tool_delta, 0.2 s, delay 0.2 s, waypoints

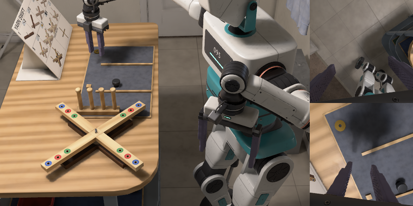R -285 1192 1759, 1 100 0, 85 -1 -52, 45. L 165 966 920, 0 100 0, -89 0 46, 128. Base. Camera 1287, -2 65 76, 100 3 0

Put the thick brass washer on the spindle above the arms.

R575437533501500496500 L500499500 B500500500
